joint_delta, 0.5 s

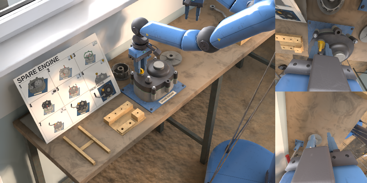R joints 21 6 104 0 -110 69, 440 -355 187, 0 0 -100, -100 0 0, 41. L joints -21 37 47 0 -84 -12, 603 15 133, 0 0 -100, -55 -84 0, 24. Torso joints 830. Base. Camera 244 1430 1402, 18 -70 -70, -97 -25 0

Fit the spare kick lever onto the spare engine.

R500500501500500500500 L502488549500463501500 B500500500
